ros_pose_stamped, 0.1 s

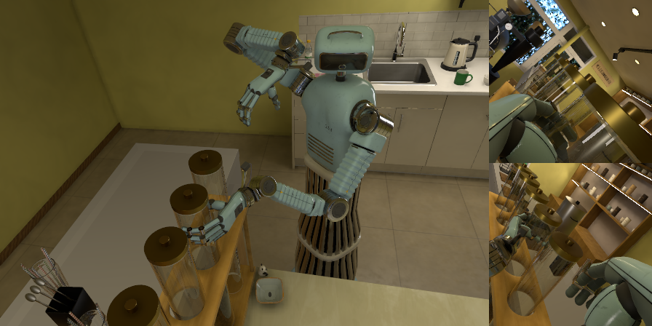R 338 -35 1617, -3 3 -100, 100 5 -2, 108, tips 16 23 126, 25 155 127, 7 155 127, -11 156 122, -28 156 103. L 715 145 1507, 75 -66 -1, -66 -75 -3, 108, tips 15 -9 119, 23 -142 129, 5 -141 129, -12 -141 124, -28 -140 107. Camera 879 815 2225, -36 -69 -63, -84 53 -10
right_pose: {position: {x: 0.3376, y: -0.0348, z: 1.6167}, orientation: {x: -0.690, y: -0.724, z: -0.003, w: 0.021}}
right_gripper: {position: 0.1080}
right_thumb: {thumb_x: 0.0161, thumb_y: 0.0228, thumb_z: 0.1263}
right_index: {index_x: 0.0249, index_y: 0.1552, index_z: 0.1273}
right_middle: {middle_x: 0.0065, middle_y: 0.1551, middle_z: 0.1273}
right_ring: {ring_x: -0.0114, ring_y: 0.1558, ring_z: 0.1225}
right_little: {little_x: -0.0280, little_y: 0.1559, little_z: 0.1030}
left_pose: {position: {x: 0.7146, y: 0.1454, z: 1.5071}, orientation: {x: 0.661, y: -0.261, z: 0.662, w: 0.240}}
left_gripper: {position: 0.1080}
left_thumb: {thumb_x: 0.0154, thumb_y: -0.0093, thumb_z: 0.1192}
left_index: {index_x: 0.0235, index_y: -0.1415, index_z: 0.1286}
left_middle: {middle_x: 0.0053, middle_y: -0.1414, middle_z: 0.1288}
left_ring: {ring_x: -0.0125, ring_y: -0.1412, ring_z: 0.1236}
left_little: {little_x: -0.0284, little_y: -0.1404, little_z: 0.1072}

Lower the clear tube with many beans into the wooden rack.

right_pose: {position: {x: 0.3372, y: -0.0350, z: 1.6169}, orientation: {x: -0.690, y: -0.724, z: -0.003, w: 0.021}}
left_pose: {position: {x: 0.7107, y: 0.1483, z: 1.5066}, orientation: {x: 0.662, y: -0.260, z: 0.660, w: 0.240}}
left_thumb: {thumb_x: 0.0156, thumb_y: -0.0083, thumb_z: 0.1182}
left_index: {index_x: 0.0240, index_y: -0.1711, index_z: 0.1181}
left_middle: {middle_x: 0.0058, middle_y: -0.1665, middle_z: 0.1208}
left_ring: {ring_x: -0.0120, ring_y: -0.1654, ring_z: 0.1165}
left_little: {little_x: -0.0304, little_y: -0.1660, little_z: 0.0922}
